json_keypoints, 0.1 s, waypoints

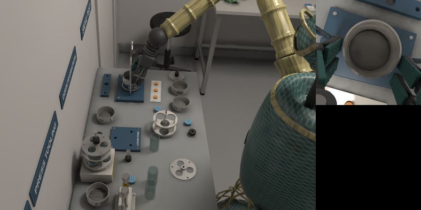R 771 -161 885, 34 18 -92, 45 -89 0, 83. Camera 187 951 1868, 28 -68 -68, -90 -44 7
{"arm": {"points": [729.2, -182.0, 996.0, 747.3, -114.9, 885.5, 793.7, -206.4, 885.1]}}

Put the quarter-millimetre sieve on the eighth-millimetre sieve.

{"arm": {"points": [697.0, -193.7, 1023.1, 715.2, -127.1, 912.5, 761.3, -218.0, 912.3]}}
